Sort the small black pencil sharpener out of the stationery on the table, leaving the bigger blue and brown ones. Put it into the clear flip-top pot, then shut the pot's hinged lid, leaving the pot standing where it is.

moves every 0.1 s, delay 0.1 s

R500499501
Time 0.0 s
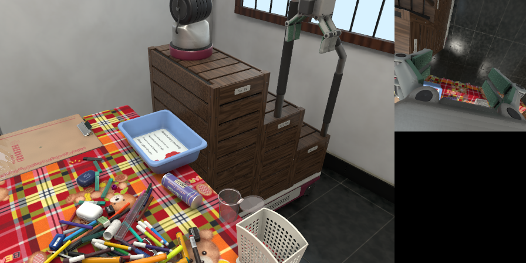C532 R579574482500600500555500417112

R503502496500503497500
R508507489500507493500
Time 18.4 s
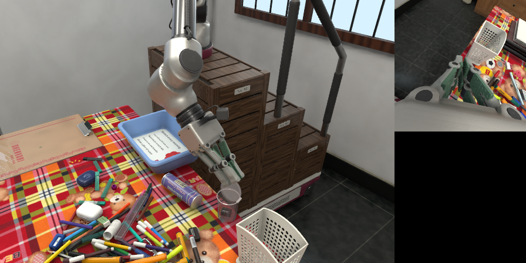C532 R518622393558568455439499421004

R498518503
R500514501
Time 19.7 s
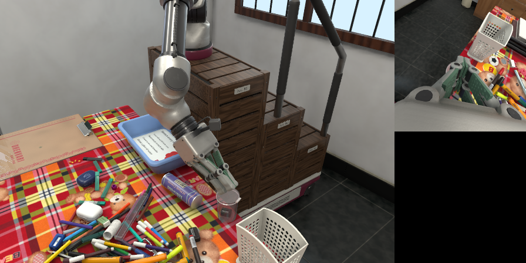C532 R516627393560566454439500421000

hold
R501502502501500501540
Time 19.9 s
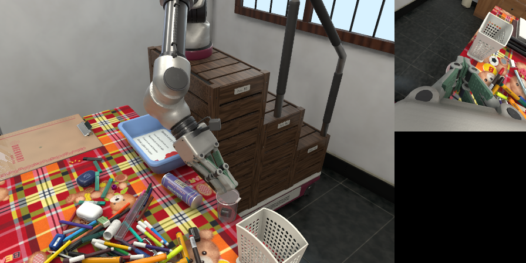C532 R516627393560566454439499421000

R499487503500500500540
R493469507499500498540
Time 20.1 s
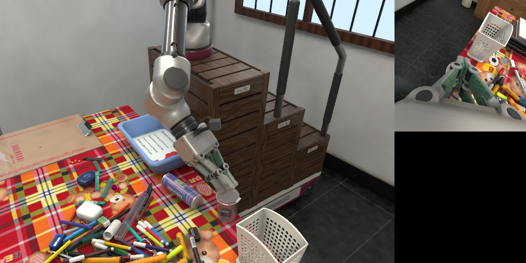C532 R516626394559566454439500421000

R484453512497500497540
R477453519496500495540
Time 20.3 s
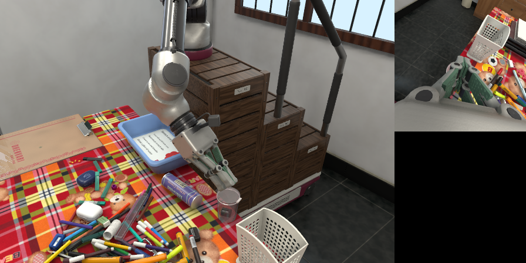C532 R514620395561565454439500421000

R475461521496500494540
R479473517497500495540
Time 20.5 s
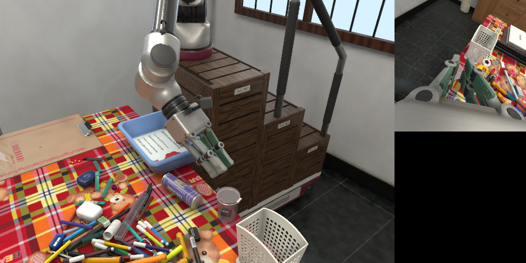C532 R510611399563561451439500421041

R487482512498499497540
R494491506499499498540
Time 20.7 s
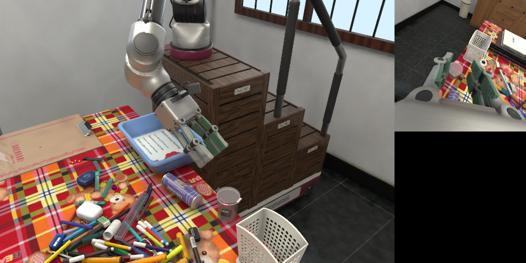C532 R506606402564558450439500421046

R498495503499500499540
R500498501500500500531
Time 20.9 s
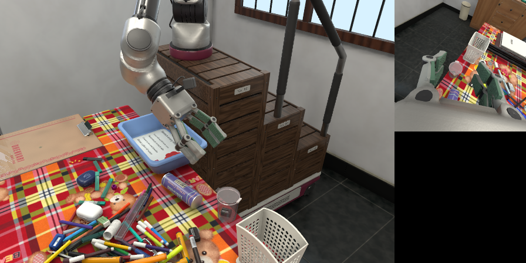C532 R505605402565557450439500421087

R501498502500500500500
hold
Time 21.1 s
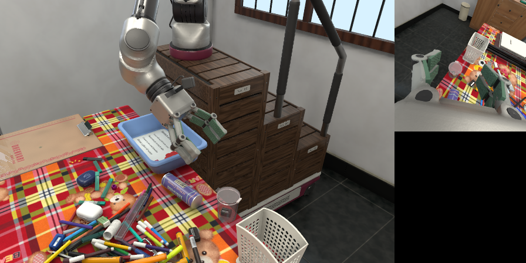C532 R505605402565557450439500421087

hold
R500498501
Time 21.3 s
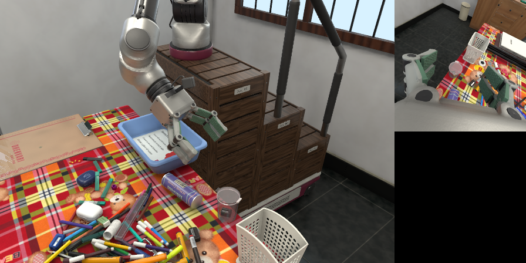C532 R505605403565557450439500421112

hold
hold
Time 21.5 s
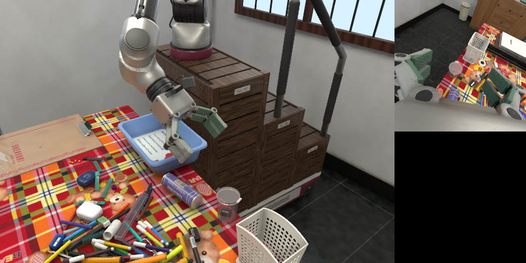C532 R505605403565557450439500421112

hold
hold
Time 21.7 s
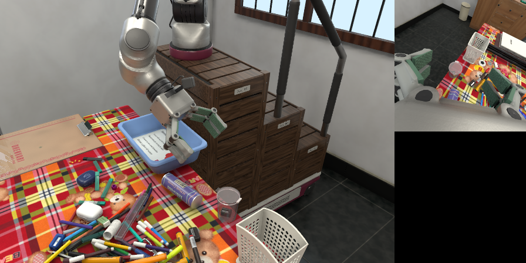C532 R505605403565557450439500421112

hold
hold
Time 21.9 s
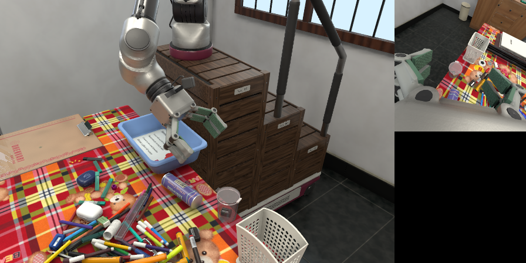C532 R505605403565557450439500421112

hold
hold
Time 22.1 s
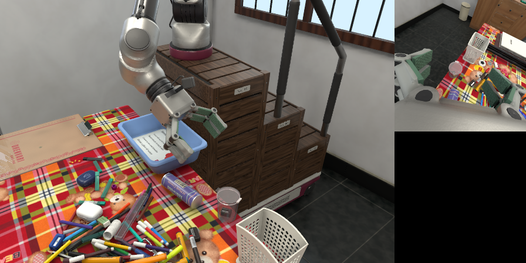C532 R505605403565557450439500421112

hold
hold
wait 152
done
